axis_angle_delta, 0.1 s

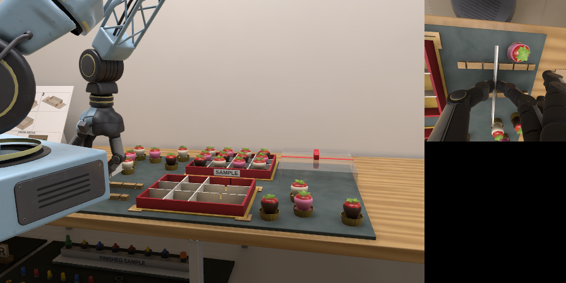R 432 217 72, -3 9 -100, -33 94 9, 0, tips 0 -12 175, 30 104 172, 0 8 178, -30 106 171. Camera -206 -567 353, 81 54 -21, 55 -83 -2

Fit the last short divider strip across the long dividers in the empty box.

position: 1.5 -4.3 2.1; rotation: -0.93 -0.37 0.00 1.6; thumb: 0.0 1.5 -0.7; index: 0.0 -0.4 0.2; middle: 0.0 -2.5 -1.3; ring: 0.0 -0.1 0.0
